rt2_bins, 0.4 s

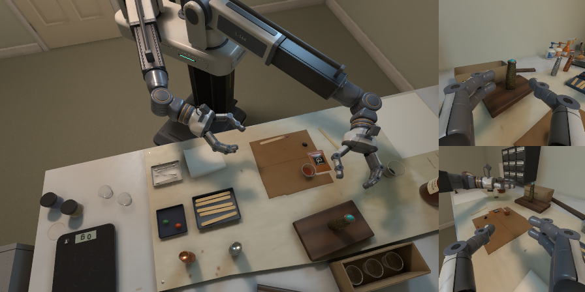R 404 487 136, -16 95 -27, 98 17 1, 56, tips 0 -37 146, 12 36 146, -12 36 147. L 348 824 127, 98 18 -10, 18 -98 0, 55, tips 0 37 145, 12 -35 147, -12 -35 147. Camera 733 647 728, -41 -28 -87, -52 85 -3

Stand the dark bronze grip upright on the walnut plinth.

0 128 128 128 128 128 128 143 128 128 128 128 128 128 128 128 128 127 127 131 128 128 128 142 128 128 128 128 128 128 128 128 128
